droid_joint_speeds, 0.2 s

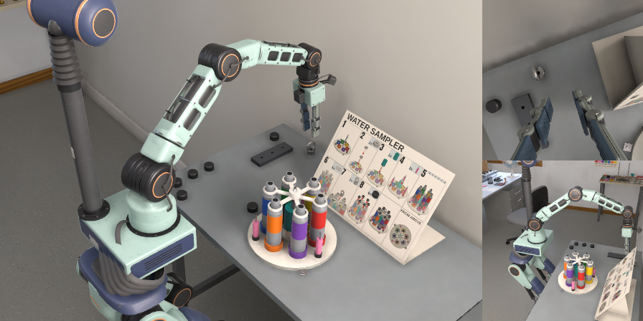R joints -11 47 -12 64 9 62 6, 689 49 163, 13 -1 -99, -10 -99 0, 36. Torso joints 292. Base. Camera -561 -1100 1264, 51 62 -59, 77 -64 0

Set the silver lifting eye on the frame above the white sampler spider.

[-0.06, 0.63, 0.05, -0.89, -0.02, 0.17, 0.10, 0.74, 0.000, 0.000, 0.000, 0.00]
